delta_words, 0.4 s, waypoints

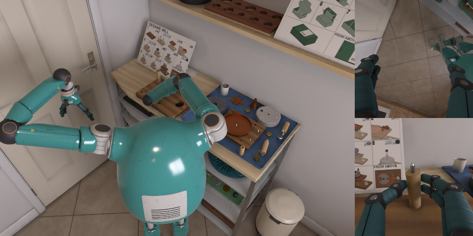R -11 1113 1345, 67 11 73, 74 0 -68, 22, tips 0 -20 146, 12 19 147, -12 19 147. L -482 959 925, 1 100 0, 97 -1 -23, 126, tips 0 75 145, 12 -74 147, -12 -74 147. Base. Camera 1198, 0 73 69, 100 0 0

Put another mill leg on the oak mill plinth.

R down 1 tipaway 0 close 19t500530484i500478490m500476489 L down 1 B500500500
